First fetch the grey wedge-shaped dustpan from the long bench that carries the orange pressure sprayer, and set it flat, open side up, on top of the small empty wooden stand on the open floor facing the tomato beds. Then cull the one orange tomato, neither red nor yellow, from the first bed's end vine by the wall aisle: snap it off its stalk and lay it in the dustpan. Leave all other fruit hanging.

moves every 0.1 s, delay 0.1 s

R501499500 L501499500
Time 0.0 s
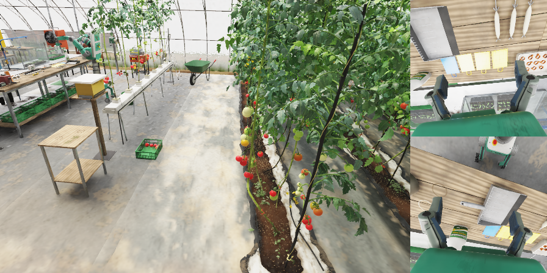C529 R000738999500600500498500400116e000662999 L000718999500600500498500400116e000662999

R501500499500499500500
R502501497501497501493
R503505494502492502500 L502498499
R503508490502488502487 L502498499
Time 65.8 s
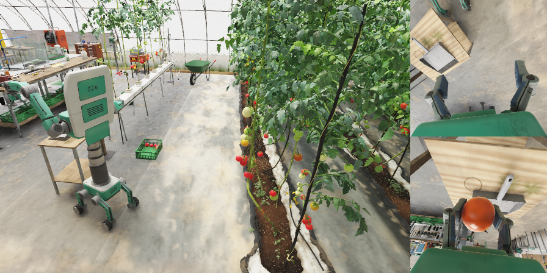C529 R161791871459590511475501403048e257755904 L077718763500600500453500412116e150662717

R477505492499501497500
R466507489499501496500
R457509486499501495500e449511485
R453511485499501494500e446510481
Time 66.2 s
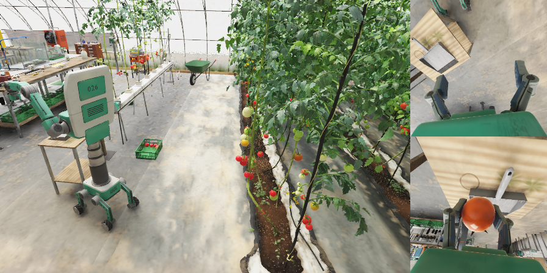C529 R151793869463592510474500403048e245757902 L077717763500600500453500412116e150662717

R451512484498501494500e446508477
R451512484498501495500e447505474
R451512484498501495500e449503471
R452513485499501495500e450501467
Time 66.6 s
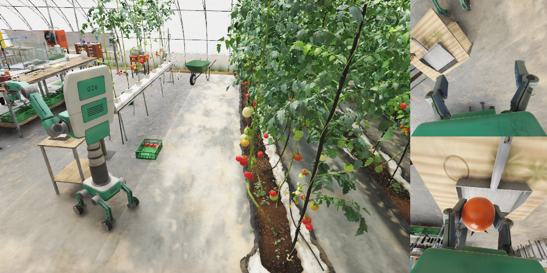C529 R131799862472596508473500404048e223760892 L077718763500600500453500412116e150662717

R456518486499501495500e456501466
R463525488499500497500e464506467
R477534493499500498500e478511475
R490539497e490516483
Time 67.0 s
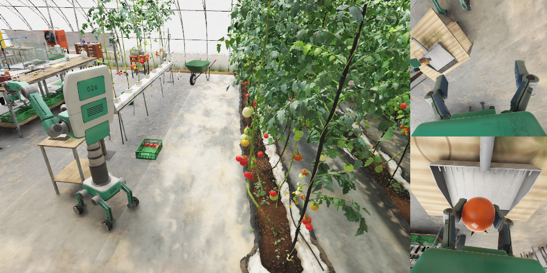C529 R112808857480598506472500404048e204761878 L077718763500600500453500412116e150662717

R498538499e497517489
R501533500e499516491
R501524500
R501516500
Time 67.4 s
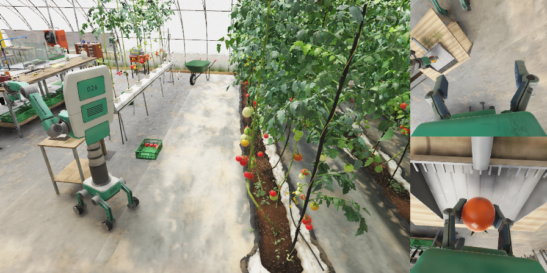C529 R109824856480598506472500404048e202768873 L077718763500600500453500412116e150662717

R501509500
R502507500
hold
R501500499
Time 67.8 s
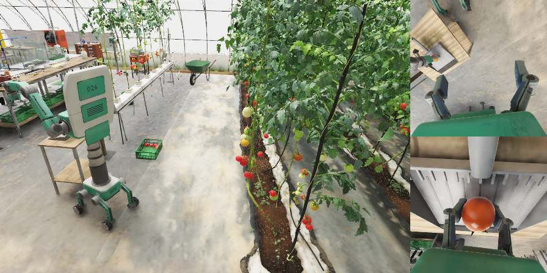C529 R109830856480598506472500404048e203770872 L077718763500600500453500412116e150662717

hold
hold
R501498500500500500524
hold
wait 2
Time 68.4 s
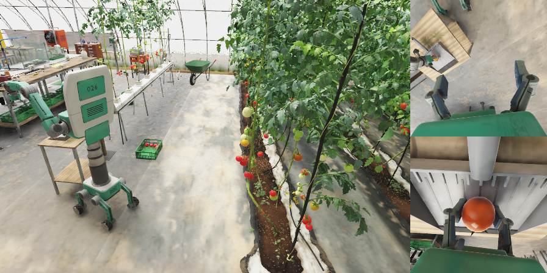C529 R109831856480598506472500404049e203770872 L077718763500600500453500412116e150662717

hold
hold
R501498499
R501493499
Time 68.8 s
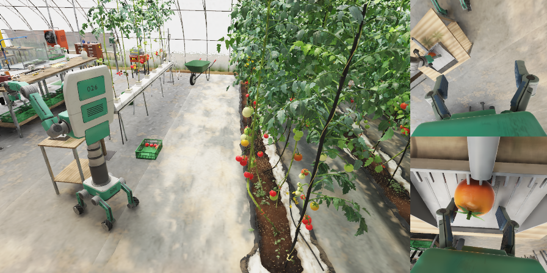C529 R109830856480598506472500404073e203770872 L077718763500600500453500412116e150662717

R501485499
R501471500e497491503
R502459500500500500503e498487505
R507451498e500482509
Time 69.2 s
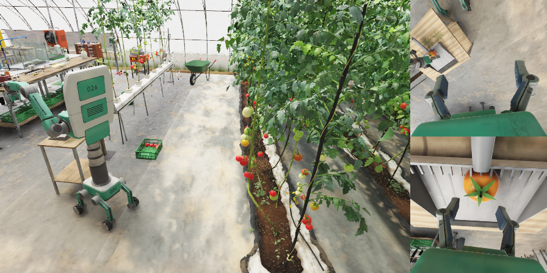C529 R109822856480598506472500404073e203768873 L077718763500600500453500412116e150662717

R514448496500500500510e504480513
R523450494e509484516
R530453493500500499514e513487517
R531459493
